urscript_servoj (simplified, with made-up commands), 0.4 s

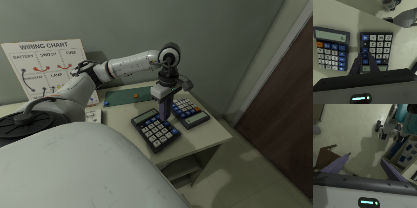R joints 12 129 16 99 -46 108 -163, 300 -410 325, 0 0 -100, 0 100 0, 128. L joints 71 65 -58 118 -90 107 -34, 390 303 69, 0 0 -100, -100 -8 0, 24. Torso joints 256. Base. Head 49 40. Camera 126 64 434, 51 57 -64, 75 -66 0
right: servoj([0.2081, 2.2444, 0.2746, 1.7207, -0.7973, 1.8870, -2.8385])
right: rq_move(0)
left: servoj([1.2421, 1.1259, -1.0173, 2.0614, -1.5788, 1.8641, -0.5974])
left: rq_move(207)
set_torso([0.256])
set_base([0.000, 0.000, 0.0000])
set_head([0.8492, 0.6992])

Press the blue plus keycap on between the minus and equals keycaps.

right: servoj([0.2102, 2.2411, 0.2719, 1.7257, -0.7993, 1.8838, -2.8363])
left: servoj([1.2599, 1.0593, -1.1004, 2.1060, -1.6004, 1.8113, -0.6346])
left: rq_move(255)
set_torso([0.257])
set_base([0.000, 0.000, -0.0002])
